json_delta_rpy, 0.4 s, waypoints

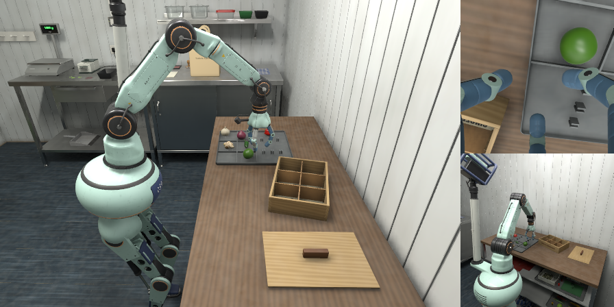R 507 101 99, 0 -2 -100, 38 92 -2, 57, tips 0 -36 146, 31 18 146, -31 18 146. Base. Camera 405 -1005 673, -1 87 -49, 100 1 -1

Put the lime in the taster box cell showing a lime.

{"arm": {"position": {"x": -36.4, "y": 47.7, "z": -18.0}, "rotation": {"roll": 0.4, "pitch": 0.0, "yaw": -3.1}, "thumb": {"thumb_x": 0.0, "thumb_y": -1.0, "thumb_z": -0.3}, "index": {"index_x": -0.2, "index_y": 0.1, "index_z": -0.1}, "middle": {"middle_x": -0.2, "middle_y": 0.0, "middle_z": -0.1}}, "base": {"forward": -0.1, "left": 0.0, "turn_left": 0.1}}
